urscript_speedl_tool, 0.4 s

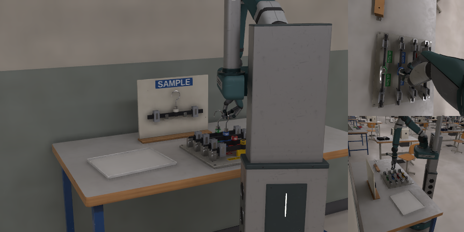R 221 438 1851, -59 80 14, 78 60 -18, 0, tips 13 43 123, 22 46 124, 4 49 124. Base. Camera 593, 0 23 97, 100 1 0

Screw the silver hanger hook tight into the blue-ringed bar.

speedl(in_tool([0.013, 0.008, -0.005, 0.01, 1.07, 1.40]), a=5)
rq_move(255)
set_thumb([-0.002, -0.009, 0.005])
set_index([0.001, 0.003, -0.001])
set_middle([0.000, 0.000, 0.000])
set_base([0.000, 0.000, 0.000])
